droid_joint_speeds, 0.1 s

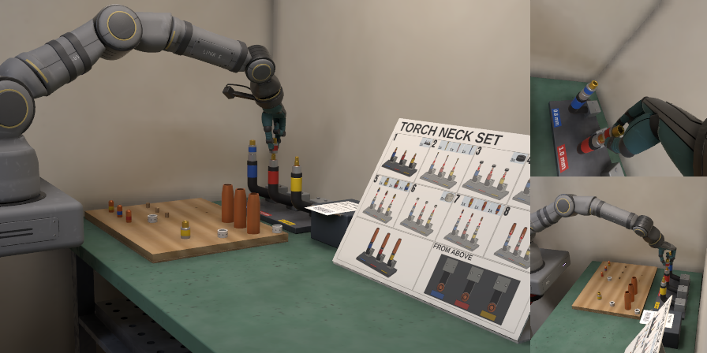R joints -13 54 -20 56 48 45 -52, 679 99 176, 1 2 -100, 85 52 2, 6, tips 13 26 104, 13 53 105, 6 37 53. Torso joints 570. Base. Camera -169 -1265 396, 51 84 -18, 86 -52 1

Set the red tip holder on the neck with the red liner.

[0.01, 0.02, 0.02, 0.03, 0.01, -0.04, -0.03, 1.00, 0.000, 0.000, 0.000, 0.000, 0.000, 0.000, 0.000, 0.000, 0.000, 0.000, 0.000, 0.000, 0.00]
